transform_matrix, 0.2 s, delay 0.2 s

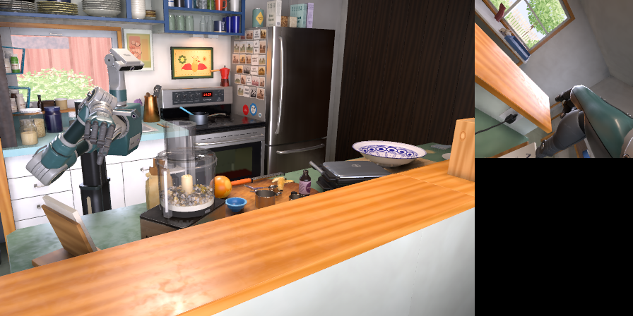R 294 -696 338, 2 -52 -85, 52 -73 45, 66, tips 15 -8 124, 15 102 125, 6 43 74, -10 40 66, -21 39 60. Base. Camera 753 -1623 612, -10 96 -27, 99 10 1
matrix: 0.856 0.517 0.019 0.294 0.450 -0.726 -0.521 -0.696 -0.256 0.454 -0.853 0.338; gripper: 0.066; thumb: 0.015 -0.008 0.124; index: 0.015 0.102 0.125; middle: 0.006 0.043 0.074; ring: -0.010 0.040 0.066; little: -0.021 0.039 0.060
base: 0.000 0.000 0.000

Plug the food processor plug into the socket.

matrix: 0.915 0.359 0.185 0.270 0.404 -0.805 -0.435 -0.628 -0.007 0.473 -0.881 0.379; gripper: 0.072; thumb: 0.015 -0.012 0.123; index: 0.015 0.106 0.124; middle: 0.006 0.043 0.075
